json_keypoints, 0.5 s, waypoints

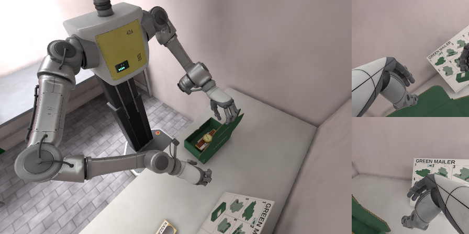R 659 -96 1033, -3 62 -79, 100 2 -1, 49, tips 13 18 134, 25 84 135, 7 83 136, -12 85 132. L 622 100 1158, 36 -3 -93, -93 7 -36, 30, tips 15 -28 134, 25 -73 135, 7 -74 135, -11 -74 131. Base. Camera 786 -354 1723, -46 45 -77, 74 67 -5
{"right": {"points": [661.7, -169.9, 1127.6, 624.1, -96.8, 1033.6, 693.2, -95.1, 1032.6], "thumb": [13.3, 18.2, 133.8], "index": [24.6, 83.6, 135.5], "middle": [6.7, 83.3, 135.6], "ring": [-11.7, 84.6, 131.6]}, "left": {"points": [578.8, 104.5, 1270.3, 598.9, 102.3, 1149.4, 644.9, 98.7, 1167.3], "thumb": [14.8, -27.9, 134.2], "index": [24.6, -73.4, 135.4], "middle": [6.5, -73.8, 135.1], "ring": [-11.4, -74.2, 131.2]}, "base": [0.0, 0.0, 0.000]}

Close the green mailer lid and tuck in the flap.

{"right": {"points": [664.1, -169.1, 1124.8, 626.4, -96.0, 1030.8, 695.4, -94.5, 1029.8], "thumb": [13.5, 17.4, 133.8], "index": [24.6, 83.9, 135.6], "middle": [6.7, 84.0, 135.6], "ring": [-11.7, 84.4, 131.6]}, "left": {"points": [581.7, 105.2, 1267.8, 601.7, 102.9, 1146.9, 647.7, 99.3, 1164.7], "thumb": [14.8, -28.4, 134.0], "index": [24.6, -74.2, 135.1], "middle": [6.5, -74.0, 135.2], "ring": [-11.4, -74.1, 131.2]}, "base": [0.2, -0.2, -0.001]}
